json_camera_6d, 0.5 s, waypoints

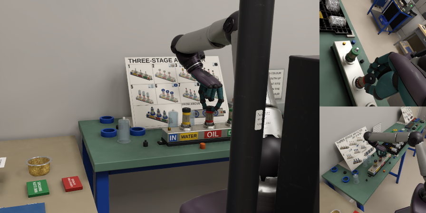R 177 0 1249, -2 97 23, 83 14 -54, 23, tips 16 27 124, 25 66 125, 4 65 125, -10 43 56, -22 42 51. Base. Camera 409, 2 -97 -23
{"arm": {"position": [0.177, 0.000, 1.249], "rotation": [0.556, -0.184, 0.811, 0.831, 0.144, -0.537], "gripper": 0.023, "thumb": [0.016, 0.027, 0.124], "index": [0.025, 0.066, 0.125], "middle": [0.004, 0.065, 0.125], "ring": [-0.010, 0.043, 0.056], "little": [-0.022, 0.042, 0.051]}, "base": [0.000, 0.000, 0.000]}

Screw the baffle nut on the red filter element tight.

{"arm": {"position": [0.177, 0.000, 1.248], "rotation": [-0.143, -0.230, 0.962, 0.989, -0.016, 0.144], "gripper": 0.034, "thumb": [0.015, 0.022, 0.124], "index": [0.024, 0.071, 0.125], "middle": [0.006, 0.071, 0.125], "ring": [-0.010, 0.041, 0.064], "little": [-0.021, 0.040, 0.056]}, "base": [0.000, 0.000, 0.000]}
